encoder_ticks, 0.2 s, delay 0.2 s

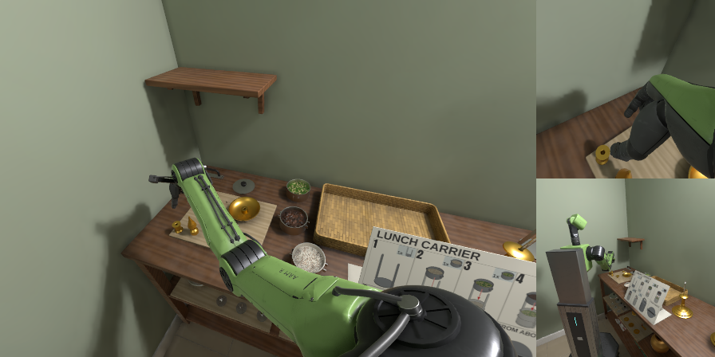R joints 46 -7 67 -72 26, 729 -52 182, 10 36 -93, 96 -26 0, 29, tips 15 16 125, 15 78 125, 7 44 74, -10 40 66. Torso joints 759. Base. Head -33 40. Camera 121 -46 704, 64 -42 -64, -55 -84 0
2575,1964,2813,1233,2345,29,15,16,125,15,78,125,7,44,74,-10,40,66,759,0,0,2048,1672,2503

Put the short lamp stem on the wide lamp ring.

2578,1964,2818,1224,2345,29,15,16,125,15,77,126,7,44,74,-10,40,66,715,0,0,2048,1672,2504
